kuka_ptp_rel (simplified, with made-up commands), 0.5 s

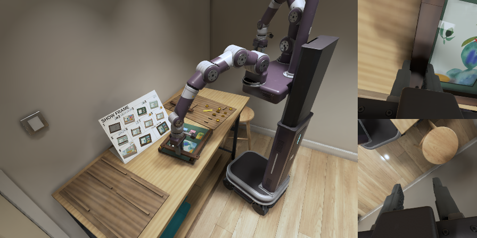R joints 18 -4 30 122 1 32 -98, 314 -267 317, 1 0 -100, 98 -18 1, 50. L joints 77 65 25 54 0 35 -56, 171 669 73, 0 1 -100, 35 -94 -1, 24. Torso joints 843. Base. Camera -460 1102 870, 65 -47 -60, -64 -77 -9

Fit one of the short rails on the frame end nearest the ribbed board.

R: PTP_REL {A1 0.05, A2 -0.04, A3 0.01, A4 0.04, A5 0.02, A6 -0.02, A7 -0.07}
L: PTP_REL {A1 -2.88, A2 5.42, A3 -3.83, A4 -5.52, A5 -0.16, A6 4.10, A7 3.10}
L: GRIP(14.1)
